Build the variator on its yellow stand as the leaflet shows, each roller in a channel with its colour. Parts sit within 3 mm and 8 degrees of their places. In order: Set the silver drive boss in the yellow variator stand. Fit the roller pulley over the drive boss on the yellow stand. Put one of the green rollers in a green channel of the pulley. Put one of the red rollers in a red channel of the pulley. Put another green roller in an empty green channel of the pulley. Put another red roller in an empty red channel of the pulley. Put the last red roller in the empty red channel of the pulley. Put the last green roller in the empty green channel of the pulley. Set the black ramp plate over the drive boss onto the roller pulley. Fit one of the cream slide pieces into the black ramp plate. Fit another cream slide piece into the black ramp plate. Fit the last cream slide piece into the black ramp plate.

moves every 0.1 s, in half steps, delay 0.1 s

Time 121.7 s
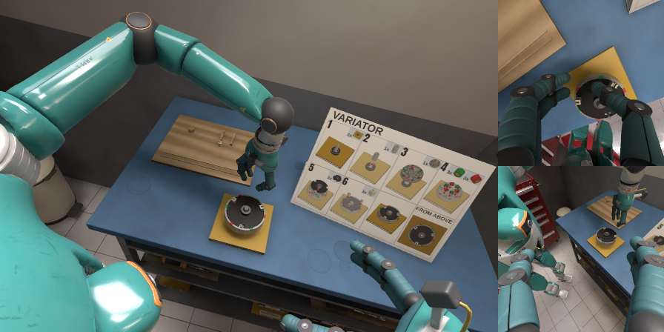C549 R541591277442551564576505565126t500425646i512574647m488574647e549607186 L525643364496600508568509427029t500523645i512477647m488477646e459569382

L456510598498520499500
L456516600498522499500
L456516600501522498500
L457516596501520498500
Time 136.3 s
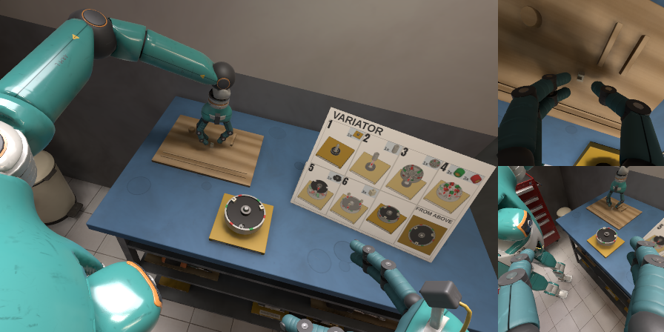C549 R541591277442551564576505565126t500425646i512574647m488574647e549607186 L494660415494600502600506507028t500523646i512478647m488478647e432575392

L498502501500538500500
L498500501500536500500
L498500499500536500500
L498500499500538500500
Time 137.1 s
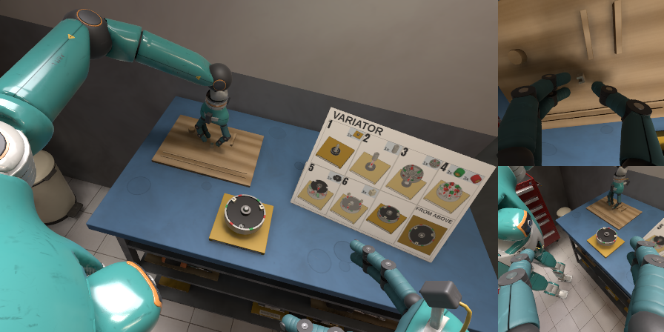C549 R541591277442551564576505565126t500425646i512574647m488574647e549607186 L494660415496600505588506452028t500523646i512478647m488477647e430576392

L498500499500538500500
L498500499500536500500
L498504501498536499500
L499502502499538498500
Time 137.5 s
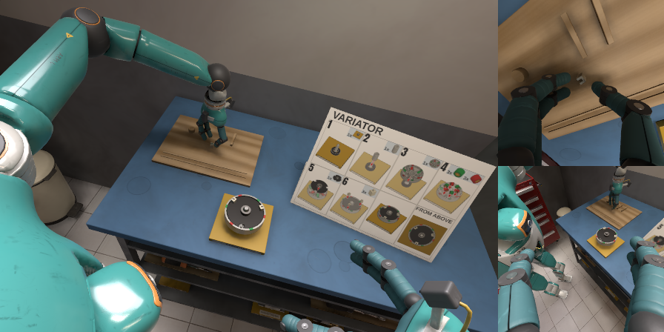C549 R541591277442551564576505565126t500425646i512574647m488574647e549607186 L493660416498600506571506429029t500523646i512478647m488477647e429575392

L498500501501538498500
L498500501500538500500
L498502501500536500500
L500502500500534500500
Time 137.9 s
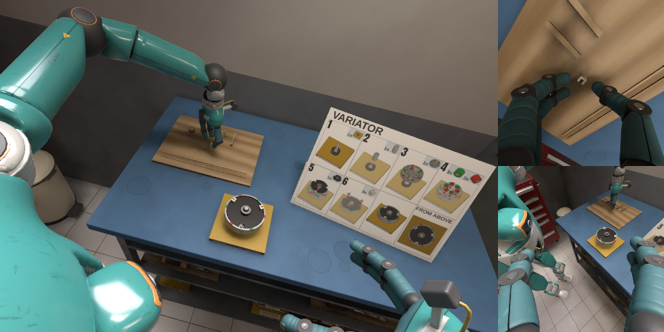C549 R541591277442551564576505565126t500425646i512574647m488574647e549607186 L493660416500600506548505412029t500523646i512478647m488477647e427575392

L500500500500522500500
hold
hold
L497504497500486500500t500495500i500505500m500505500
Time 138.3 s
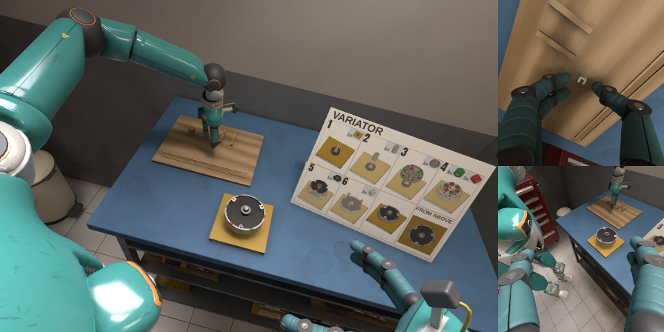C549 R541591277442551564576505565126t500425646i512574647m488574647e549607186 L493661416501600506532505406029t500523646i512478647m488477647e427576392

L495510496500476500500t500497499i500503499m500502499
L495516496500482500500t500494498i500506498m500505498
L499520498500492500500t500499500i500502500m500501500
L500516500t500497500i500503500m500503500
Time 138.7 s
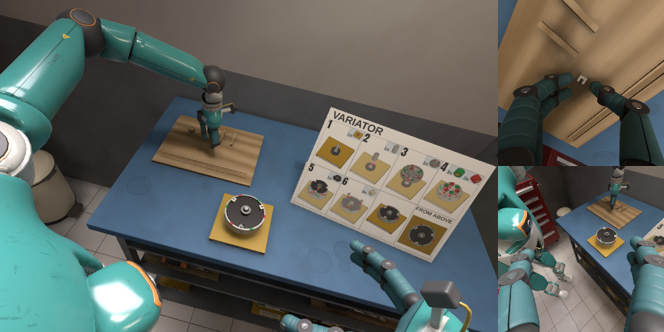C549 R541591277442551564576505565126t500425646i512574647m488574647e549607186 L492663415500600506543505410021t500520645i512482646m488481646e426576392

L500508500t500500501i500500501m500501501
Lt500499500i500501500m500501500
Lt500495499i500504499m500503499
Lt500500501i500499500m500501500
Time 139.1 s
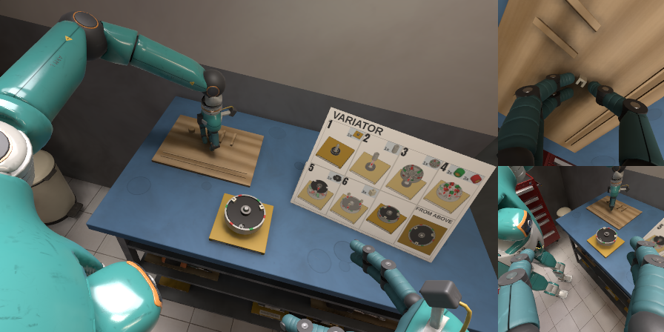C549 R541591277442551564576505565126t500425646i512574647m488574647e549607186 L492665415500600506544505410015t500516645i512485646m488483646e427577392

Li500499500
Lt500498501i500503501m500502501
Lt500495500i500504500m500504500
Li500505500m500504500
Lt500494500i500506500m500505500
Lt500495500m500504500
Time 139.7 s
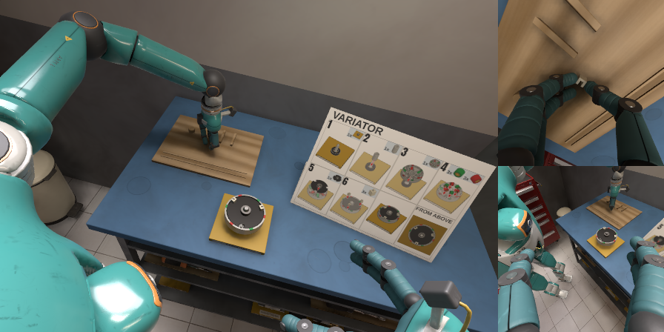C549 R541591277442551564576505565126t500425646i512574647m488574647e549607186 L492665415500600506544505410009t500513646i512487647m488487646e427577392

Lt500500499i500500499m500504501
L500502500t500501499i500500499m500505500
Lm500505500
Lt500498499i500502499m500501499
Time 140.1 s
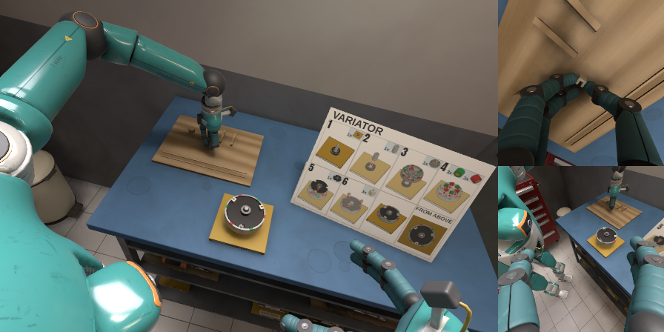C549 R541591277442551564576505565126t500425646i512574647m488574647e549607186 L492665415500600506544505410006t500513646i512487647m488492647e427577392

Lt500495499i500504499m500502499
Lt500491497i500506498m500503498
Lt500491497i500508498m500505498
Li500508497
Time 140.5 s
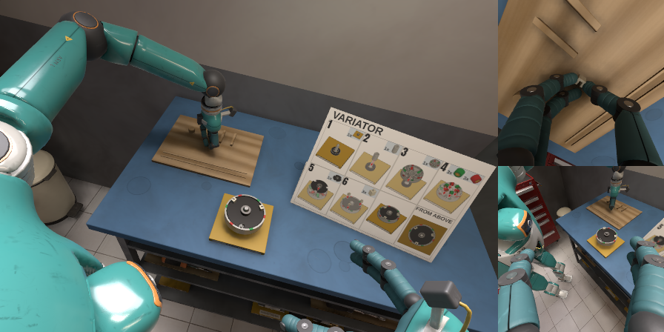C549 R541591277442551564576505565126t500425646i512574647m488574647e549607186 L492665415500600506544505410002t500510645i512487647m488495645e427577392

Li500510497
hold
Li500511496
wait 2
L500496500
L500490500
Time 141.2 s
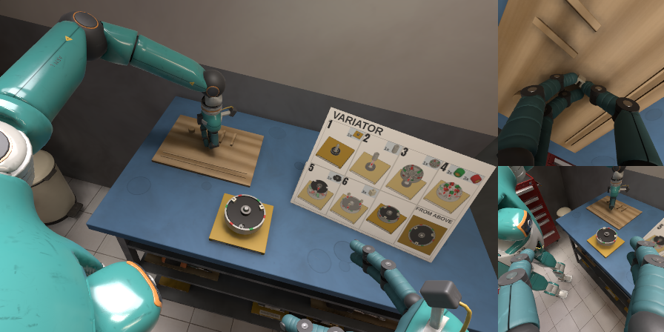C549 R541591277442551564576505565126t500425646i512574647m488574647e549607186 L492665415500600506544505410000t500509645i512487647m488497644e427577392

L502468494500496500500
L504448485500490500500e495472496
L513446462500480500500
L520456441500470500500
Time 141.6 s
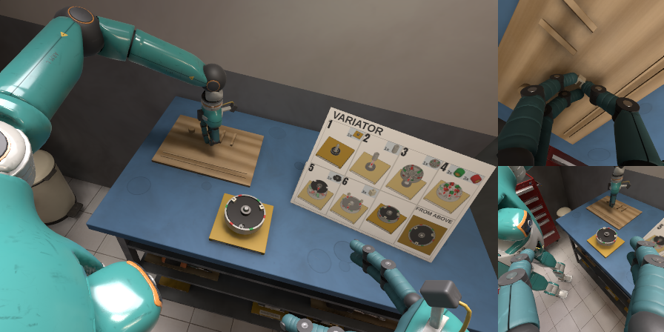C549 R541591277442551564576505565126t500425646i512574647m488574647e549607186 L493659414500600506547505412000t500509645i512487647m488497644e426574392

L523466432499464502500
L523468432499464502500
L523470432500464500500
L524472430500464500500
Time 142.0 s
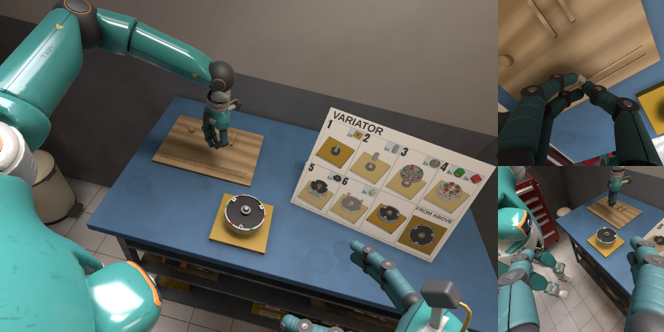C549 R541591277442551564576505565126t500425646i512574647m488574647e549607186 L497650400499600506567505426000t500509645i512487647m488497644e428570391

L524474430500464500500
L524476430500464500500
L524480430499464502500e536486491
L524482430499462502500
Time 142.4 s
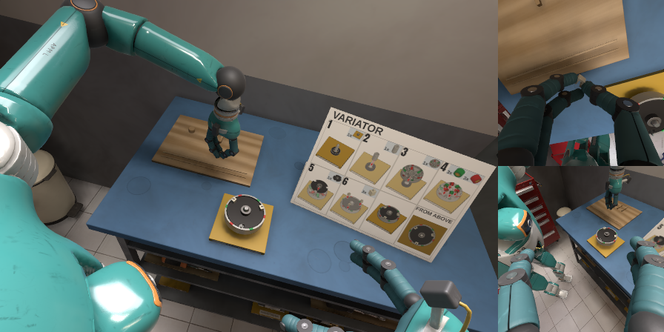C549 R541591277442551564576505565126t500425646i512574647m488574647e549607186 L503644384497600506585505447000t500509645i512487647m488497644e433568390

L524486430500464500500
L522490429498464499500
L522492429498464499500
L524496428500464500500
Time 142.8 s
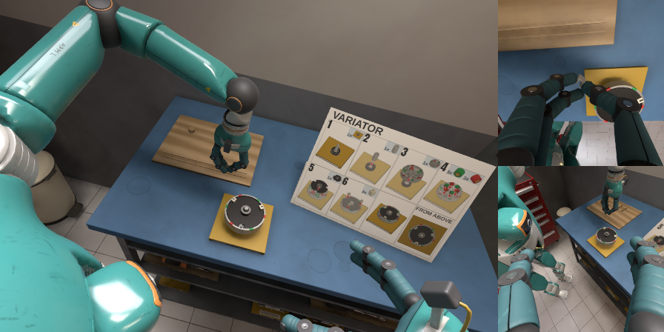C549 R541591277442551564576505565126t500425646i512574647m488574647e548607186 L508641369496600504596505472000t500509645i512487647m488497644e442566388

L524500428500464500500
L524502428500464500500e551494479
L524502428500462500500e553492475
L525504426498462499500e553498473
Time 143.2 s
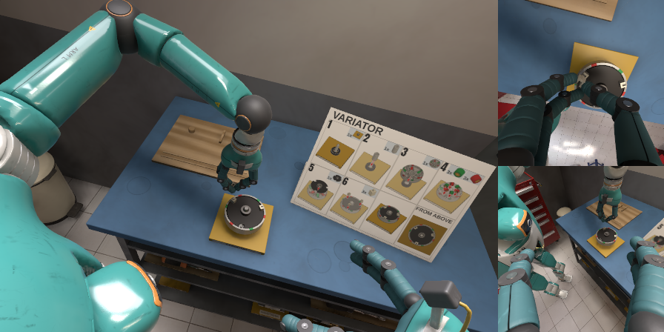C549 R541591277442551564576505565126t500425646i512574647m488574647e548607186 L514641353495600503600505499000t500509645i512487647m488497644e453566384

L524508428498464499500
L523514432500466500500
L515528454500476500500
L506540477500488500500
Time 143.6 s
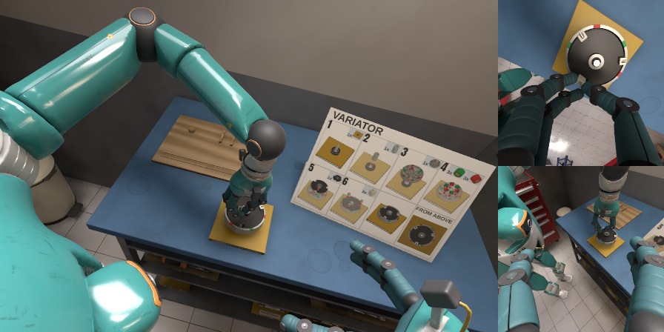C549 R541591277442551564576505565126t500425646i512574647m488574647e548607186 L519643337494600502596505526000t500509645i512487647m488497644e465566378

L502532494
L501514498
hold
Lt500495498i500512495
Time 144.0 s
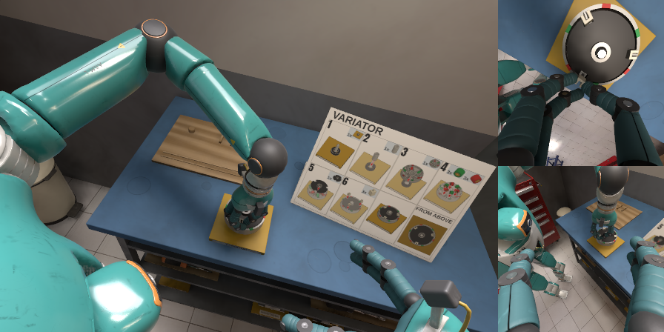C549 R541591277442551564576505565126t500425646i512574647m488574647e548607186 L520649334494600502595505531000t500509645i512487647m488497644e468569376

hold
L499500502
hold
hold
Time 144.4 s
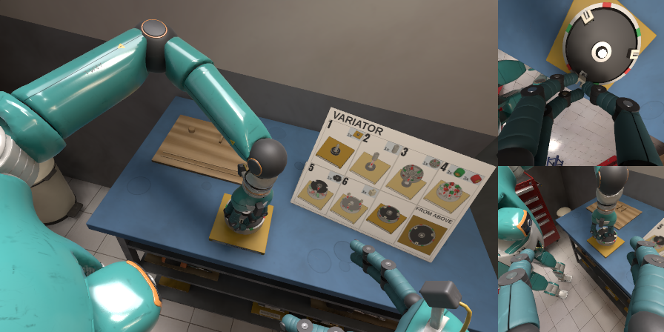C549 R541591277442551564576505565126t500425646i512574647m488574647e548607186 L520649334494600502595505531000t500510645i512488647m488497644e468569376

L504504499503496505500
L508506500506492508500
L506506500505494505500
L502508501
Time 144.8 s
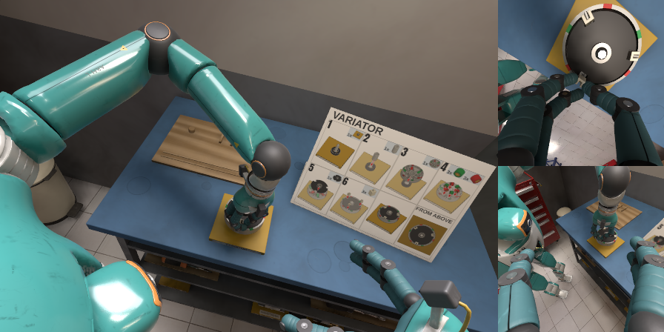C549 R541591277442551564576505565126t500425646i512574647m488574647e548607186 L521650334491600503594507534000t500510645i512488647m488498644e470570375

L499510502
L500510500
L500508500
L500506500
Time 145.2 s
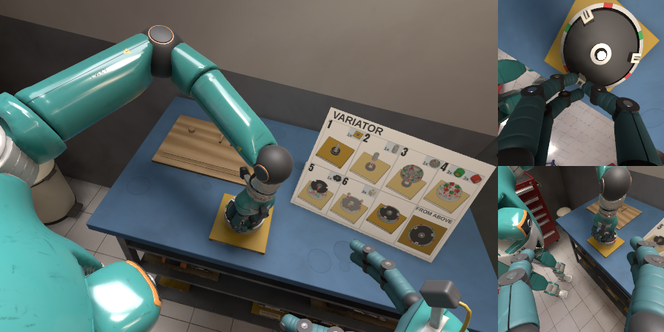C549 R541591277442551564576505565126t500425646i512574647m488574647e548607186 L521651334490599504593508535000t500510645i512488647m488498644e471571374

L500504500
L500504500
hold
hold
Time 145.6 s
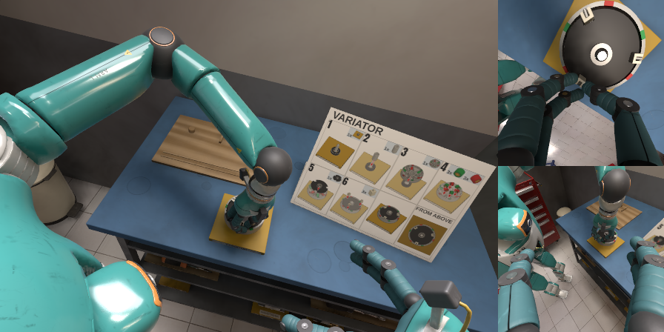C549 R541591277442551564576505565126t500425646i512574647m488574647e548607186 L521652334490599504594508535000t500510645i512488647m488498644e471571374

hold
L501500498t500497499i500506498
L501502498t500499500i500501500
Lt500502500i500498500m500498500
Lt500503500i500497500m500497500
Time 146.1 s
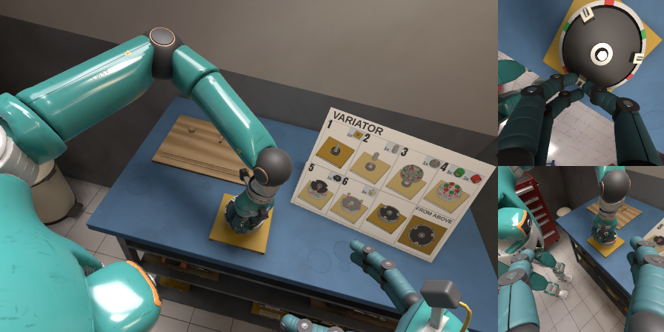C549 R541591277442551564576505565126t500425646i512574647m488574647e548607186 L521653334490599504594508535000t500510645i512487647m488498644e471571374

L500500500t500504499i500496499m500495500
L500498500t500504500
L500492500i500498500
L500484500i500501500
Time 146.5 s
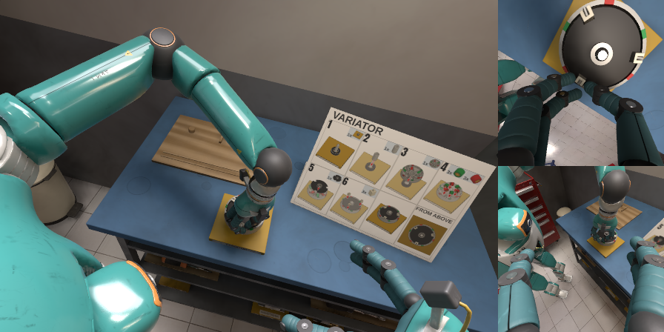C549 R541591277442551564576505565126t500425646i512574647m488574647e548607186 L521653334490599504594508535007t500513645i512484647m488494644e471571374

L499476502m500495501
L499470502i500502500m500494502
L500474500m500494502
L500484500
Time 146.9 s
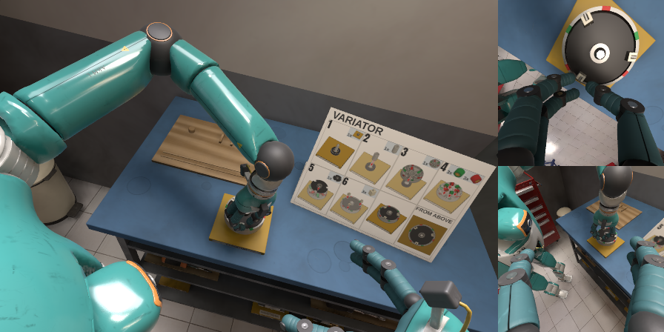C549 R541591277442551564576505565126t500425646i512574647m488574647e548607186 L521648334490599504594508535011t500515645i512485647m488490645e470569374

L500492500
hold
Lm500499500
hold
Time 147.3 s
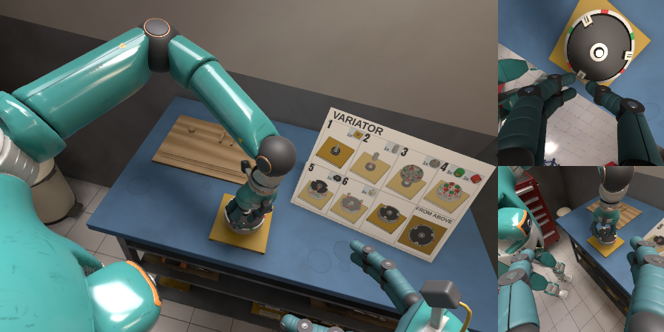C549 R541591277442551564576505565126t500425646i512574647m488574647e548607186 L521645334490599504594508535012t500515645i512485647m488486646e470568375

L500496500501500498500t500505500i500496500m500495500
L496470501501500488500t500513500i500488500m500487500
L492440500501500475500t500517500i500483500m500483500e455456519
L478426498500500469500t500514500
L464426494502500469500
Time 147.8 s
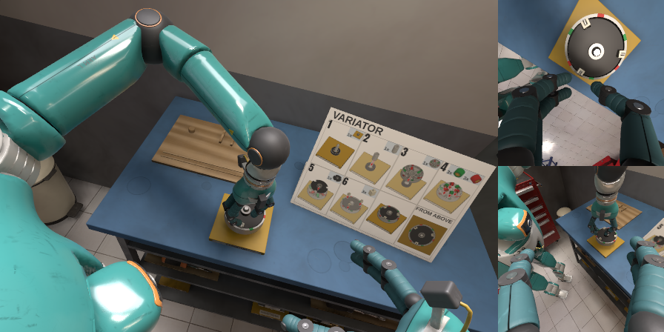C549 R541591277442551564576505565126t500425646i512574647m488574647e549607186 L521639334500600504594498535032t500525645i512476647m488477646e465563377

L455428492502500469500m500496500
L455438492500502471500
L471464494498502483500
L490488499
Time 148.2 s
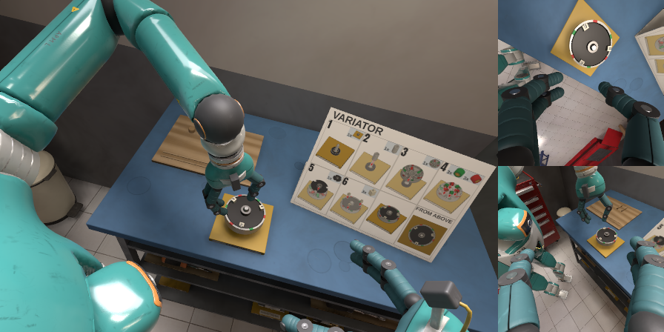C549 R541591277442551564576505565126t500425646i512574647m488574647e549607186 L512623332523597506591476534048t500533645i512468647m488468646e449555382

hold
hold
hold
hold
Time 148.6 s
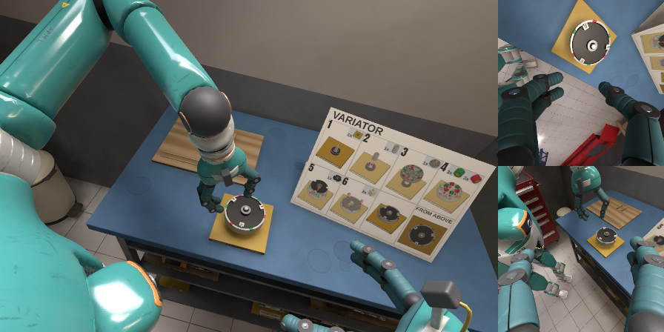C549 R541591277442551564576505565126t500425646i512574647m488574647e549607186 L511622332525597505591475534048t500533645i512468647m488468646e447554383

hold
hold
hold
hold
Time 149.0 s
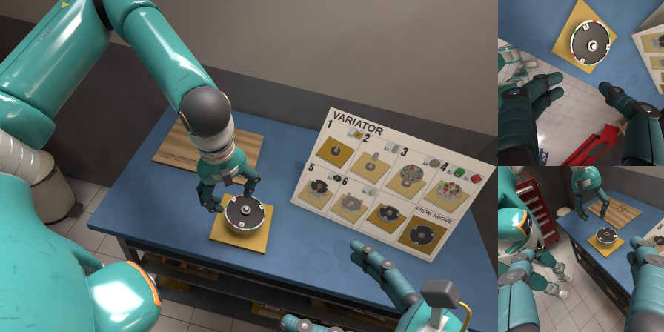C549 R541591277442551564576505565126t500425646i512574647m488574647e549607186 L511622332525597505591475534048t500533645i512468647m488468646e447554383

hold
hold
hold
hold
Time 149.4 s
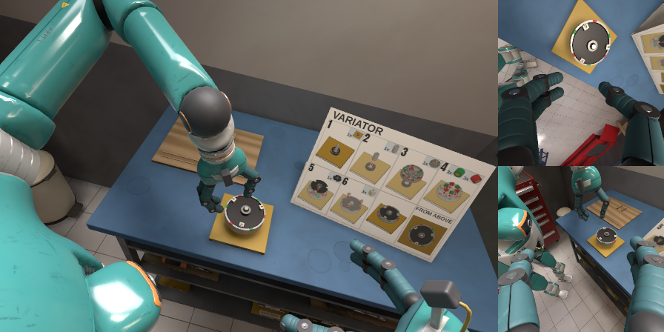C549 R541591277442551564576505565126t500425646i512574647m488574647e549607186 L511622332525597505591475534048t500533645i512468647m488468646e447554383

done
